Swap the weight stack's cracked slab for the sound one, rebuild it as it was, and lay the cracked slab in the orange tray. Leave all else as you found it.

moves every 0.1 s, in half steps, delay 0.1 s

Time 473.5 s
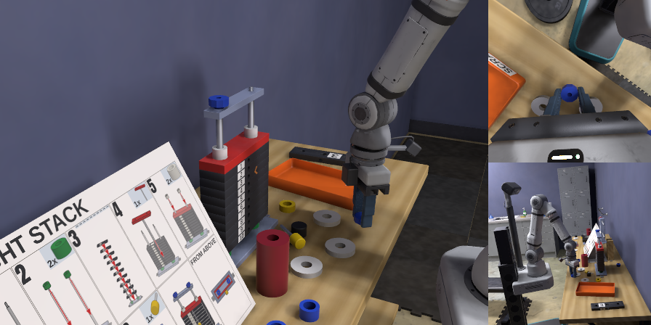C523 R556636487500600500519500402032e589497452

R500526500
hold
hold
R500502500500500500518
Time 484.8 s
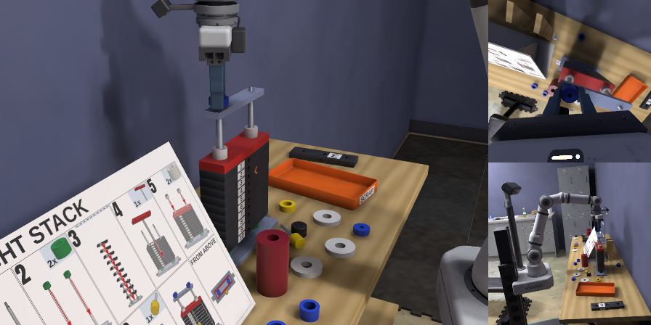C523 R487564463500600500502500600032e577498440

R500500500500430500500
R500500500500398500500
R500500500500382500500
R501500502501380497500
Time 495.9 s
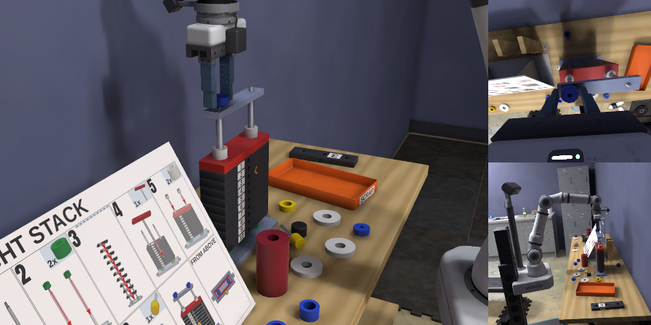C523 R487564463499600500548500588042e577498440

R500500500500588500500
R500500500500612500500
R501498502501618502500
R500498500501622502500
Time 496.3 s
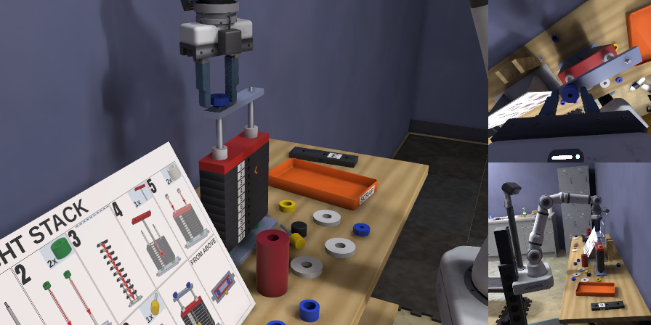C523 R487564463500600500584500554042e577498440

R500500500499622503500
R500500500498622501500
R500500500498620501500
R500500500500620500500
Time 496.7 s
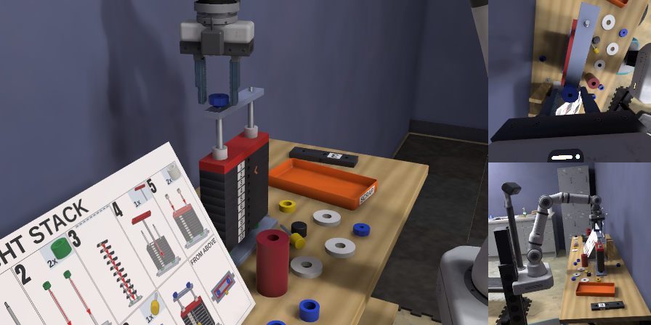C523 R487564463500600500593501464042e577498440

R502500499500620500500
R502500499500622500500
R500498500499622503500
R500498500501622502500
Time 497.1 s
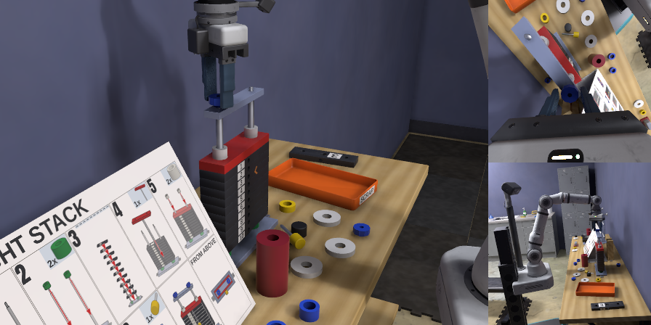C523 R487564463500600500536500407042e577498440

R500500500500620500500
R500500500498620501500
R500500500499620503500
R501498502499622503500
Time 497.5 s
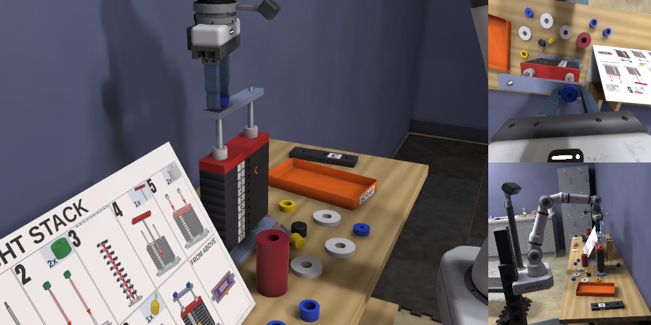C523 R487564463500600500455500411042e577498440

R500500500500622500500
R500500500500622500500
R500500500500620500500
R502498499499620503500
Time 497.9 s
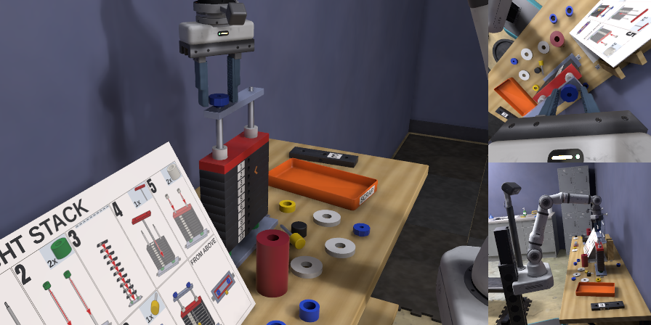C523 R487564463500600501404500473042e577498440

R500500500499620503500
R500500500499622503500
R500500500500622500500
R500500500500622500500
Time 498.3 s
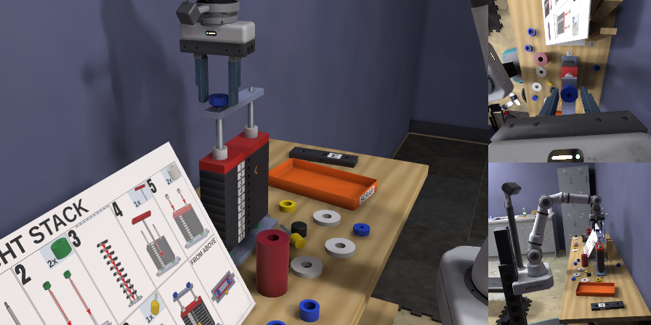C523 R487564463499600500415499553042e577498440

R500500500500620500500
R500500500499618503500
R500498500499610503500
R500500500500572500500
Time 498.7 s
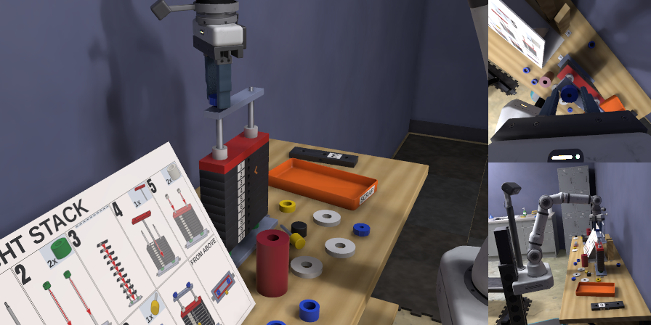C523 R487564463499600500481500598042e577498440

R500500500500532500500
R500500500
hold
hold
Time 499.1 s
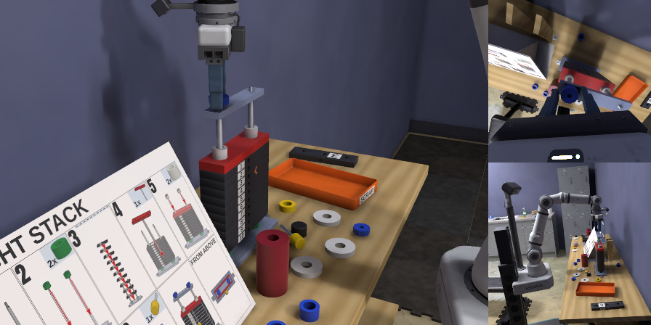C523 R487564463499600500505500600042e577498440

R500500500500498500460
R500500500500496500460
R500500500500494500460
R500500500500486500500
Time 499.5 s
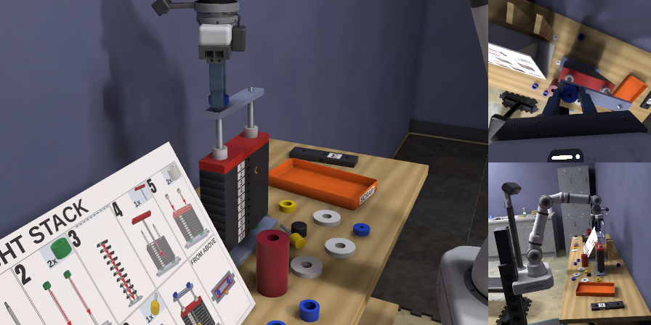C523 R487564463499600500503500600033e577498440

R500500500500450500500
R500500500502410499500
R500500500502386499500
R501500502501380497500
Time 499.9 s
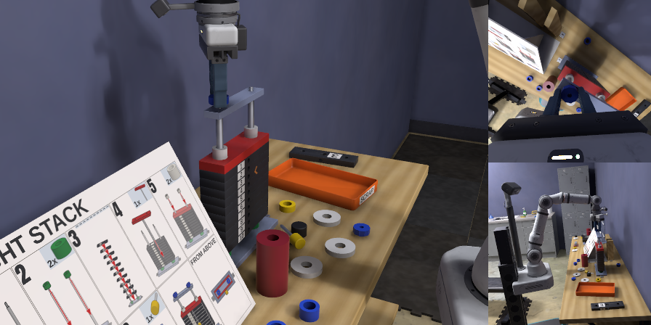C523 R487564463499600500472500596033e577498440

R501498502502380499500
R501496502502380499500
R501496502502380499500
R499494503502378499500
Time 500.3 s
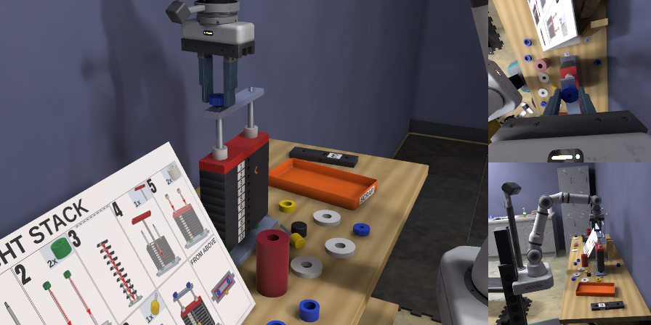C523 R487564463499600500406500535033e577498440

R499494503502378499500
R499494503502378499500
R499494503502378499500
R499494503502378499500
